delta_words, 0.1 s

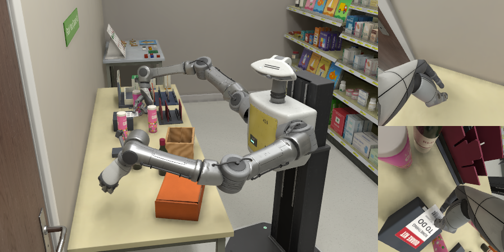R -302 826 2045, -57 63 -53, 69 72 10, 4, tips 16 35 134, 17 63 136, 7 47 80, -11 43 71. L -294 772 1217, -15 82 56, 69 -32 65, 5, tips 16 -36 134, 17 -67 137, 7 -47 80, -11 -44 71. Base. Camera 907, 0 41 91, 100 1 0

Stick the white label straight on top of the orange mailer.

R right 0 close 4t501503500i501494500m500500500r500500500 L right 0 tipaway 0 close 1t500500500i500500500m500500500r500500500 B500500500
